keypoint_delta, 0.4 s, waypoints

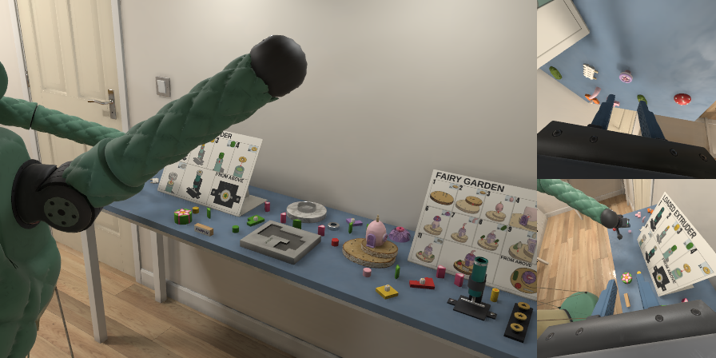R -156 407 1551, -57 70 44, 61 0 79, 35. L -542 718 1882, -21 75 63, -88 13 -46, 40. Base. Camera 795, 1 36 93, 100 -2 0

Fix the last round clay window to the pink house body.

R499500500500500500500500500 L511516510494483519502498502
